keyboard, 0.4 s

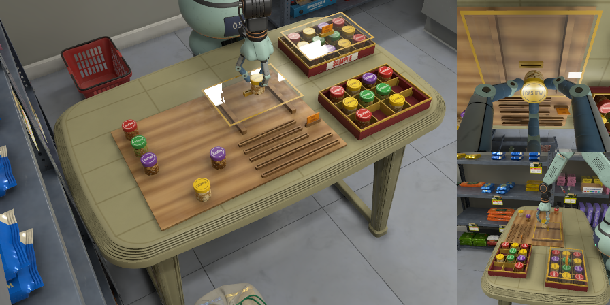R 28 917 1164, -1 100 0, 100 1 -3, 39, tips 0 -27 146, 24 14 146, -24 14 146. Base. Camera 1048, -5 73 68, 100 6 0

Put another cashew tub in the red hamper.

> d92 w8 x15
